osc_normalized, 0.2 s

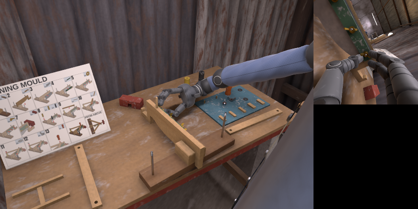R 812 -292 904, 2 100 -2, 52 1 86, 13, tips 0 -19 177, 15 17 178, -15 17 178. Base. Camera 58 247 1593, 67 -45 -59, -58 -82 -3

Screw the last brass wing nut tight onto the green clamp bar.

[-0.004, -0.004, -0.005, 0.007, 0.275, 0.002, 0.86, 0.000, 0.000, 0.000, 0.000, 0.000, 0.000, 0.000, 0.000, 0.000, 0.000, 0.000, 0.000]
